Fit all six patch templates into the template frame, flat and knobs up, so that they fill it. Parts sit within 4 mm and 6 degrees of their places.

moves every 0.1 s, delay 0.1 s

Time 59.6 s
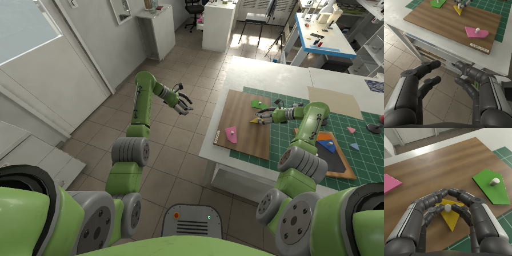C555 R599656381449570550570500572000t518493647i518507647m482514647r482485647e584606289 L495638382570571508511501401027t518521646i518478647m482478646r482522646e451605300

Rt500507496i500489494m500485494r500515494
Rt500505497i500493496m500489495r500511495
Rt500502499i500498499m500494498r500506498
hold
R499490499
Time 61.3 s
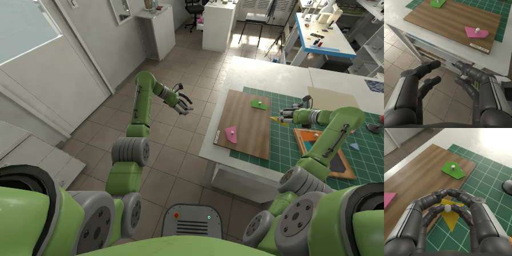C555 R620638368481569569596500526000t518493646i518506646m482513647r482486647e578606272 L495638383570571508511501401027t518521646i518478647m482478646r482522646e451605301

R523500482500519500500
R524500482500519499500
R524499482500519499500
R523499481500519500500
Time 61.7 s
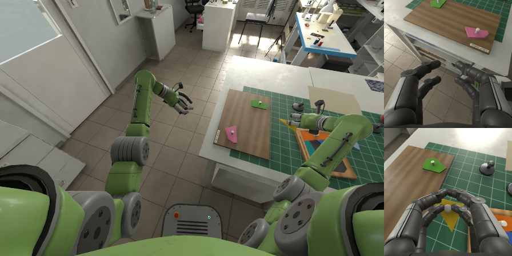C555 R631637361500569572600500499000t518493646i518506646m482513647r482486647e574609266 L495637383570571508511501401027t518521646i518478647m482478646r482522646e451603301

R524499481500520500500
R523499482500520500500
R523500481500519500500
R523500481500519500500
